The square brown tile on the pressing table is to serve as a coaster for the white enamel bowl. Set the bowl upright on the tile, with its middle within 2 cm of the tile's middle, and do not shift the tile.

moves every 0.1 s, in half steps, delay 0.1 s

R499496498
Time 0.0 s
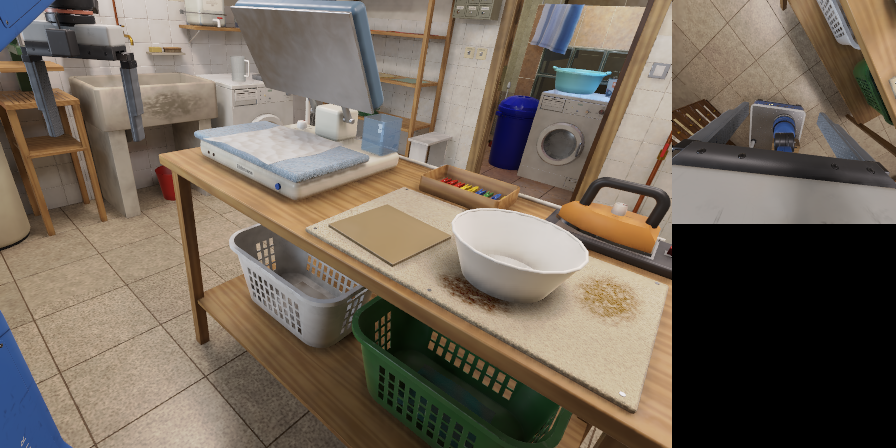C528 R400551413500600500600500503128

R506498498
R520498496
R544498493500500497500
R570500492500498494500
R594502489501498492500
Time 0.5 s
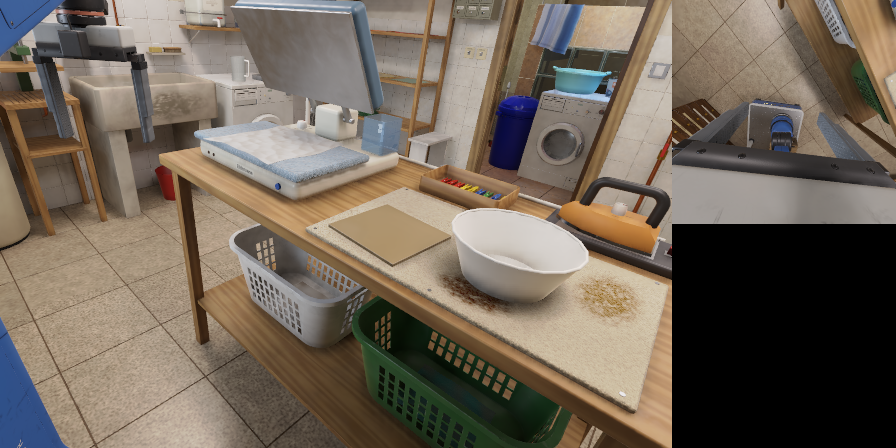C528 R406551413501600500600499503128

R611504487502498490500
R618502486502498490500
R620502485501498489500
R621504486501498489500
R621504486501498489500
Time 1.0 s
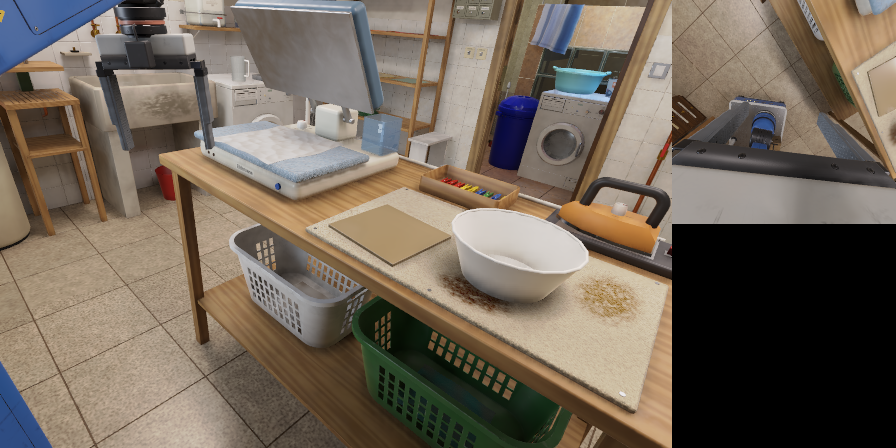C528 R434553410507600501600493505128

R623502485501498489500
R621502486501496489500
R623504488501496489500
R621504486499498487500
R621504486499498487500
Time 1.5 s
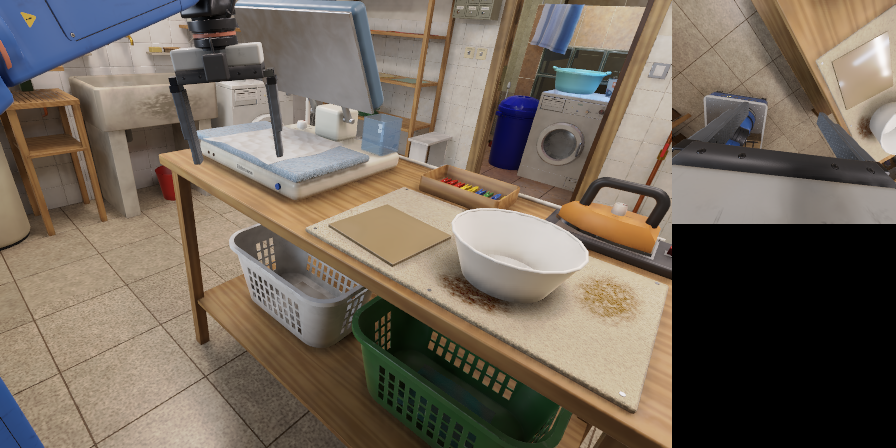C528 R465555408514599502599485507128

R621502486501498489500
R621502486501498489500
R620502488501498489500
R620502488501498489500
R621502486501498489500
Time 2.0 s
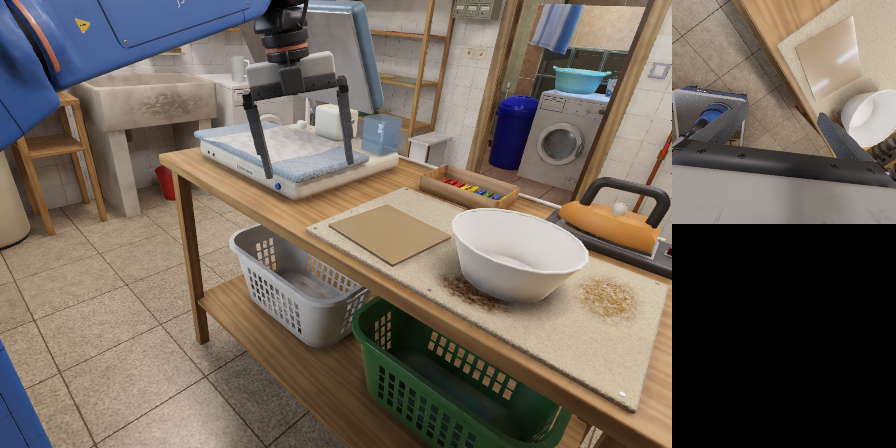C528 R495556405522598503597478509128

R621502486501498489500
R621502486502498487500
R620506488501498489500
R620512488501498489500
R617524490501498489500
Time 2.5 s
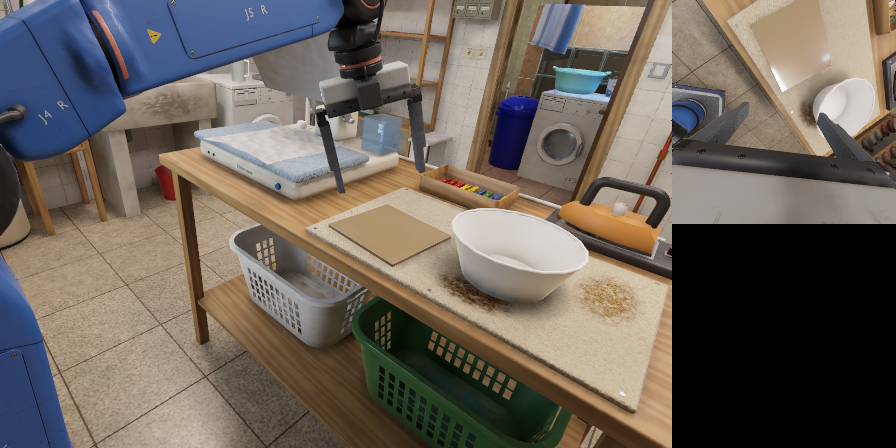C528 R526558402529596504595471511128

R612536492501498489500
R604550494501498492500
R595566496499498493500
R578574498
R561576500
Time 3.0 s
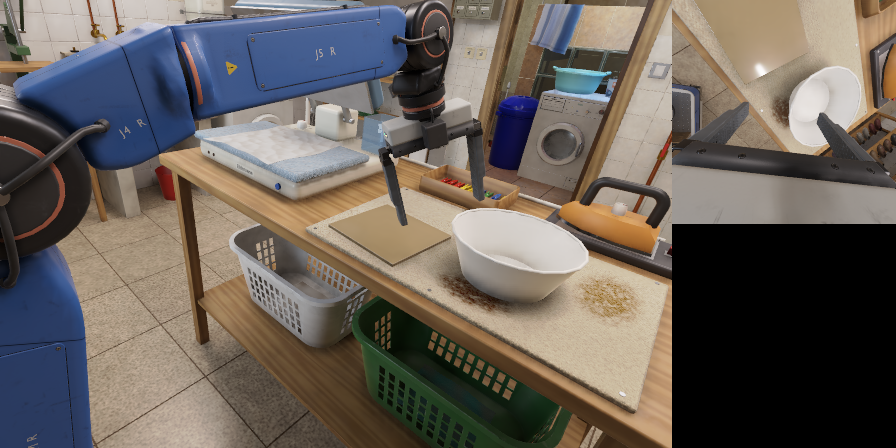C528 R553571401535594505593465513128

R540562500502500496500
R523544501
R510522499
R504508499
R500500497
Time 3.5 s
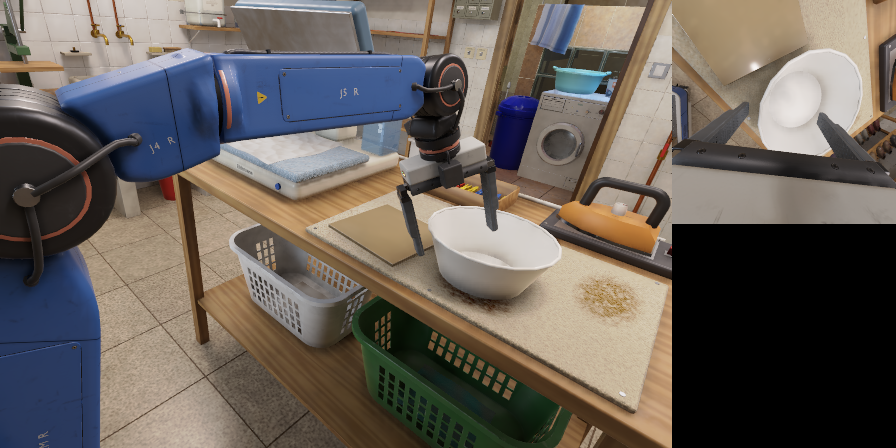C528 R561584401536593505592463513128

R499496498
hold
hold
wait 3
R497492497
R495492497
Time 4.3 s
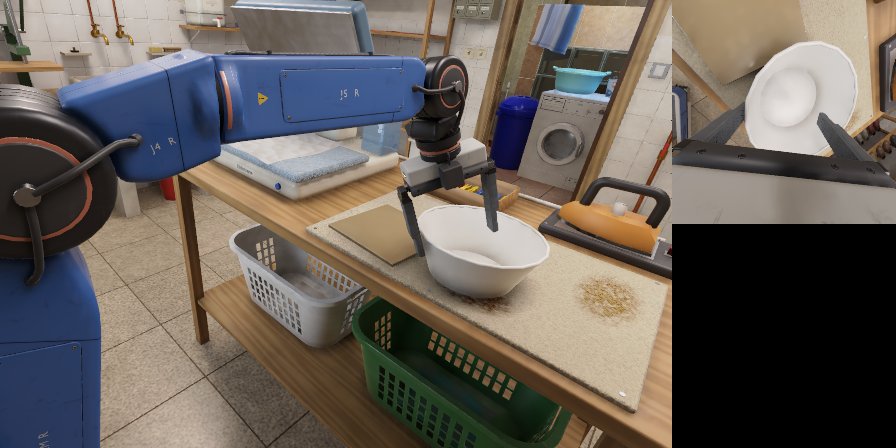C528 R561585401537593505592463513128

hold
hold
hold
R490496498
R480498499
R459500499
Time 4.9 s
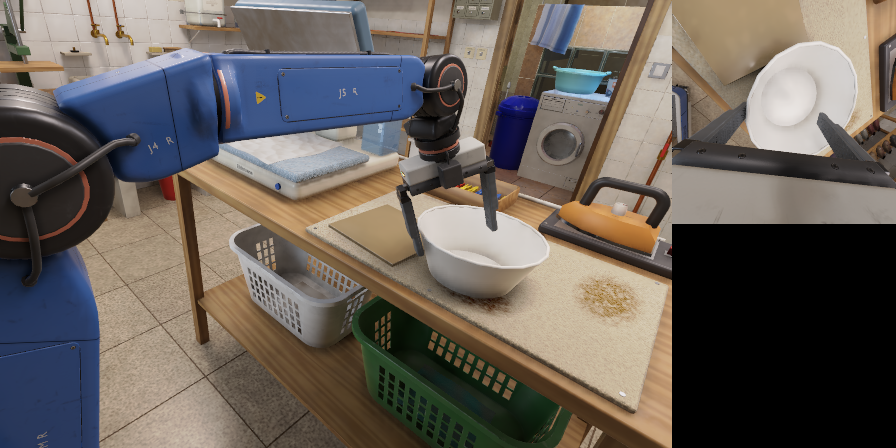C528 R561584401537593505592463513128

R445504501500500500460
R443516502500500500460
R456532501500500500460
R479532500
R494520500
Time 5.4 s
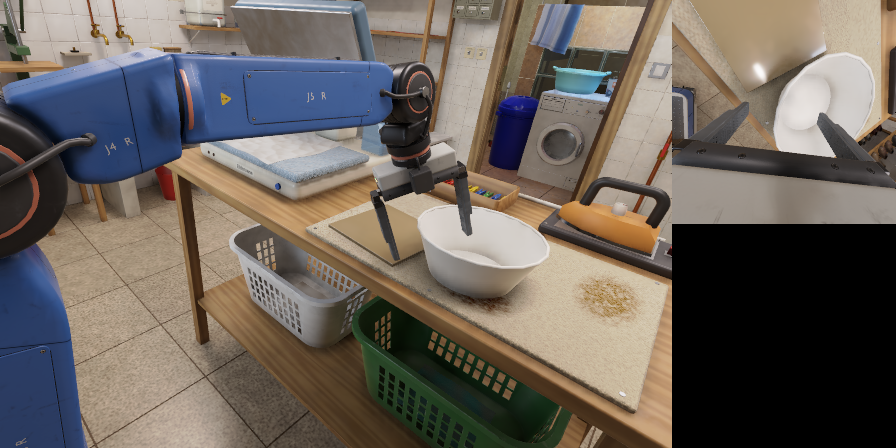C528 R550589402537593505592463512128

R502510499501500502460
R499502498501500502460
R497496497500500500460
R499494498500500500460
hold
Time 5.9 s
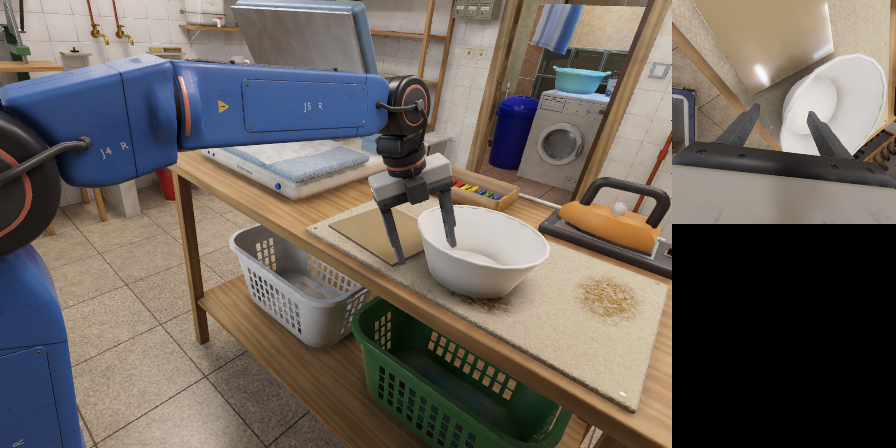C528 R549592402536593505592463512088

R499496498500500500460
R499496498500500500460
R499496498500500500479
hold
R496494498
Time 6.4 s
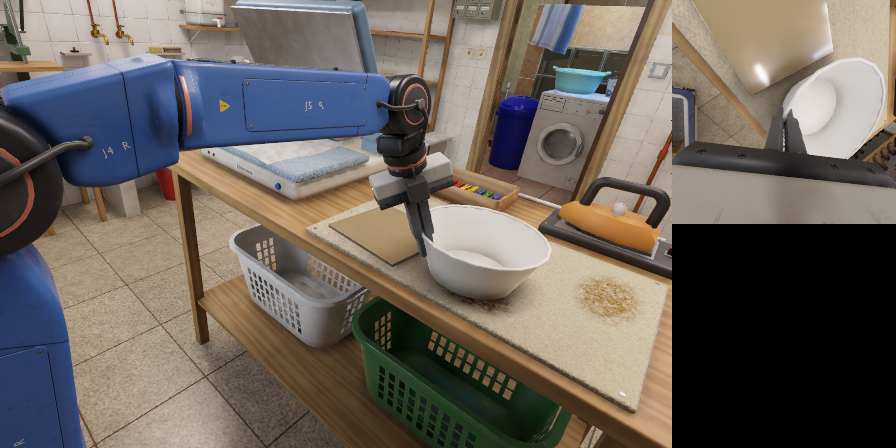C528 R549592402536593505592463513003

R497482497
R499464498
R499438498
R499418498
R499424498
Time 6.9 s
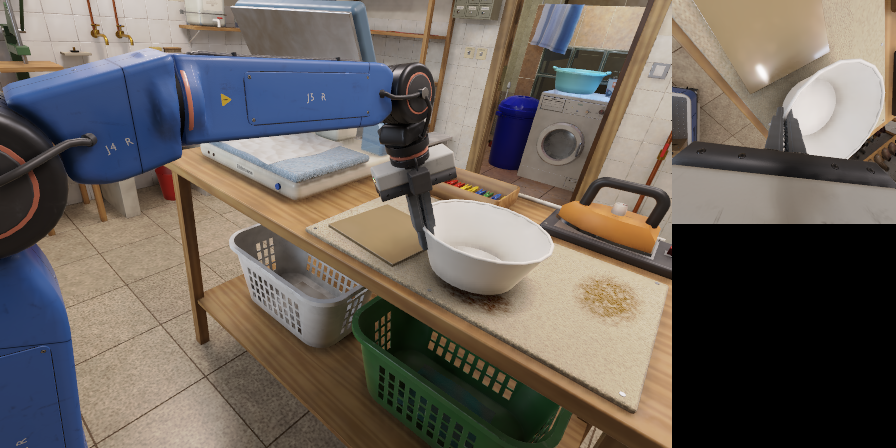C528 R549586402535594505593465512003

R499446498
R499472498
hold
hold
hold
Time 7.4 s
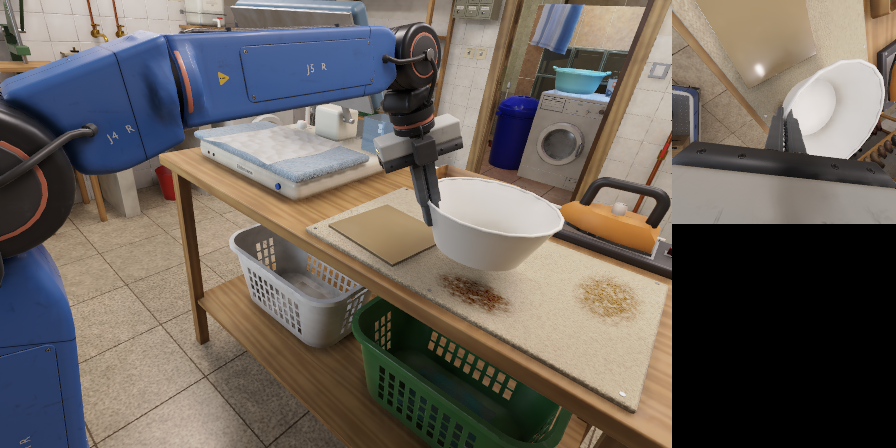C528 R549576402535593505593464512003

R492492507
R480492517499500496500
R462490536
R447490552502500496500
R433490569
R424490577
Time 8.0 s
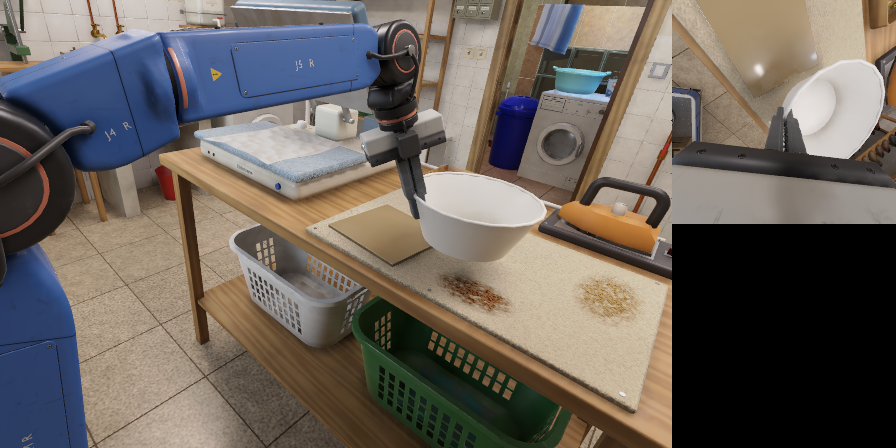C528 R542575409537593504592463512003

R421490583500498497500
R421494583
R423506579
R429522573502500499500
R442540559
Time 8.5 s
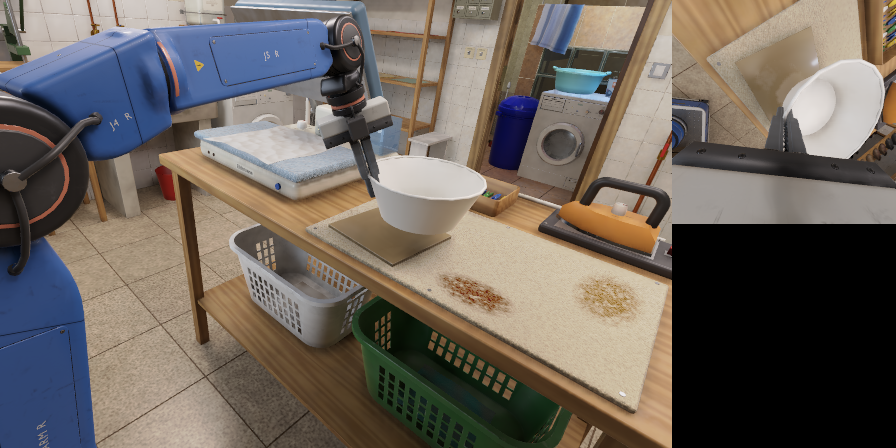C528 R523575429538593505592462513003

R458552543
R476550521
R488540508500500497500
R496524498
R497512497
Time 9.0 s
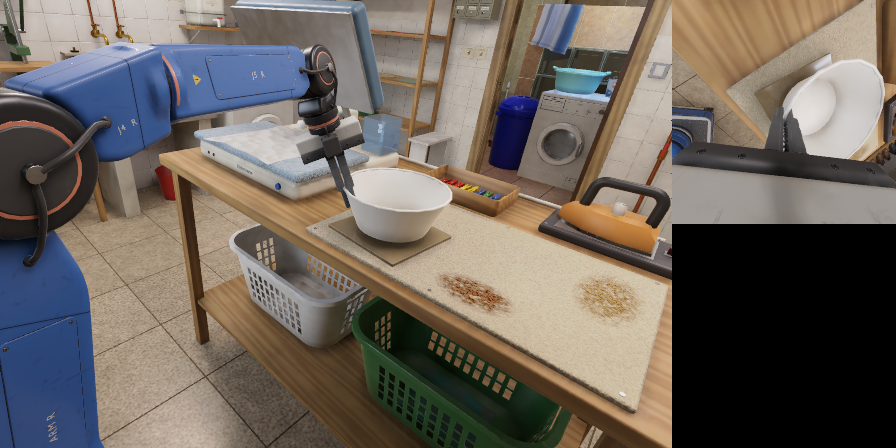C528 R514588439538593505592462513003

R500504497
R499498498
hold
hold
R499498498501500502540
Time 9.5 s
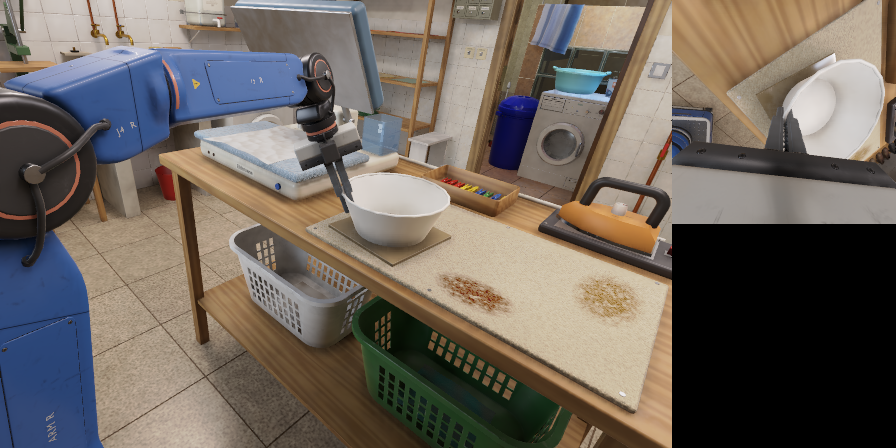C528 R514590439538592504591461513003

R499498498501500502540
R499498498500500500540
R499498498502500499540
R499498498502500499540
R499498498502500499527
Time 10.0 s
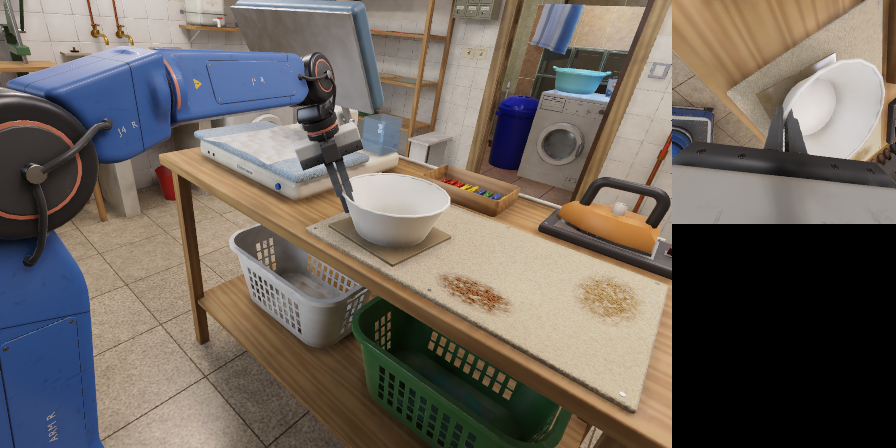C528 R514590439538593504592462513018

hold
hold
R497490497
R493482498
R486464496
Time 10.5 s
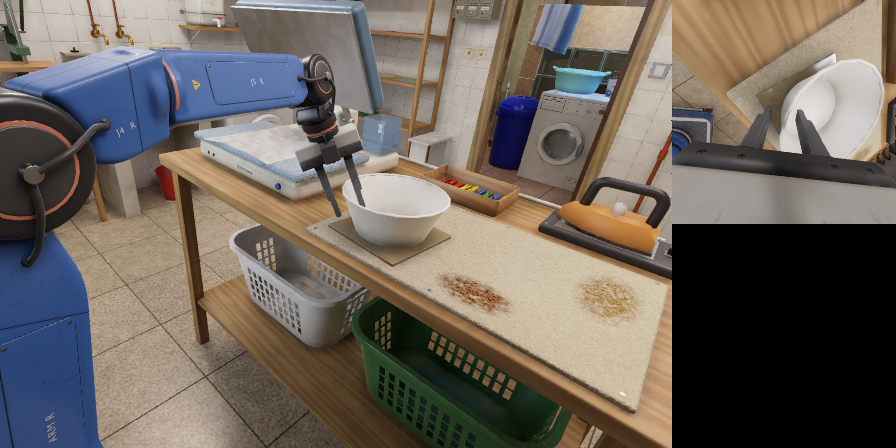C528 R514590439538592505592462512045

R478446496
R471426494500500500509
R463410495
R461402495500500500535
R458400495
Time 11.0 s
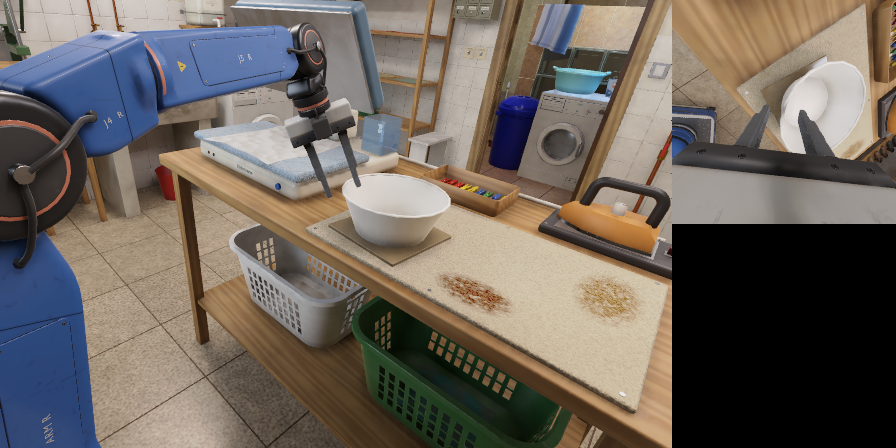C528 R508576438538592505591462512054

R462406493500500500535
R466418495
R475436496500500500510
R482456497
R489474496
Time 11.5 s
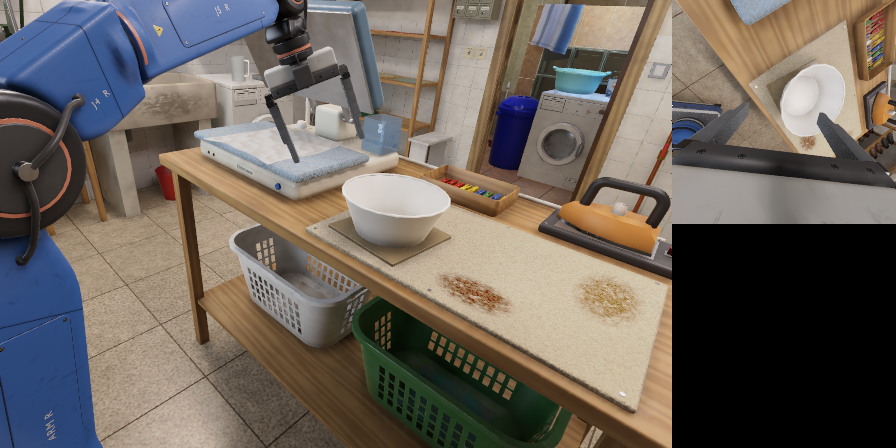C528 R500555437538592505591462512128

hold
R497494497
hold
hold
hold
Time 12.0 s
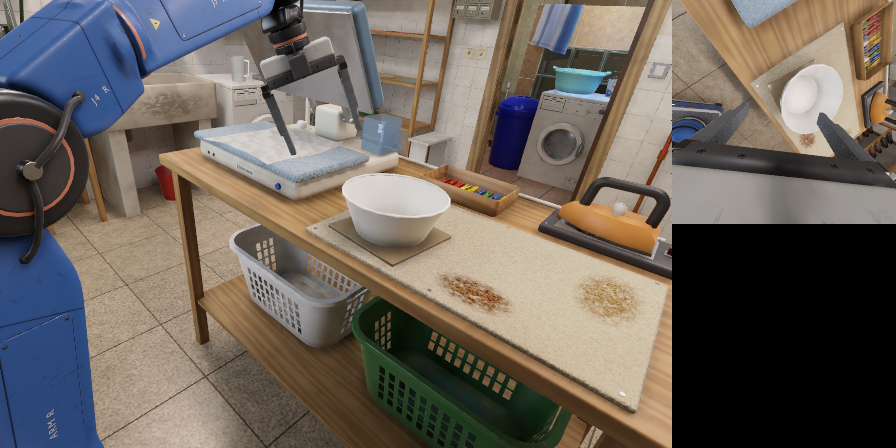C528 R498552437538592505591462513128

hold
hold
hold
hold
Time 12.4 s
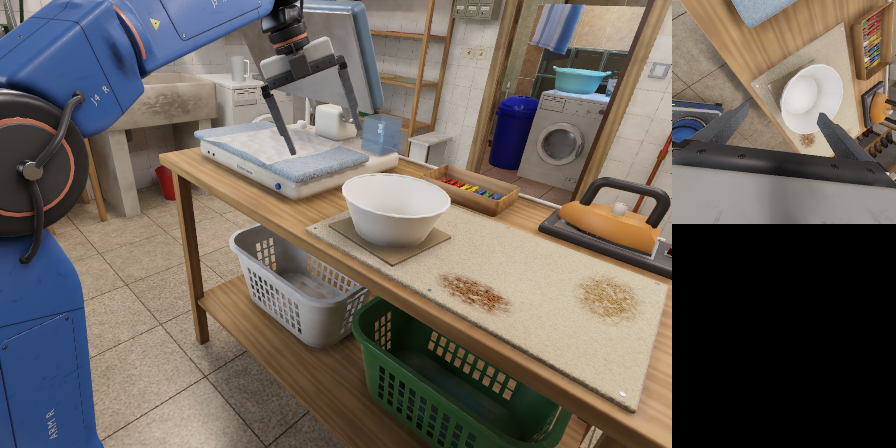C528 R498552437538592505592462512128

hold
hold
hold
hold
hold
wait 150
done
